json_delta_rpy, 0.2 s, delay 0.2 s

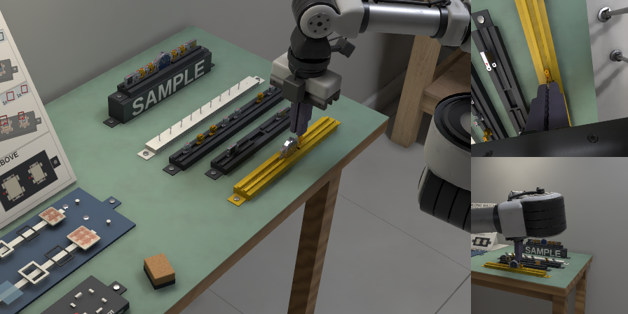R 540 -203 882, 0 -1 -100, -97 23 -1, 2. Camera 227 855 1688, 29 -72 -63, -90 -42 7

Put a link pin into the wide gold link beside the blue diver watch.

{"arm": {"grip": 0.00}}
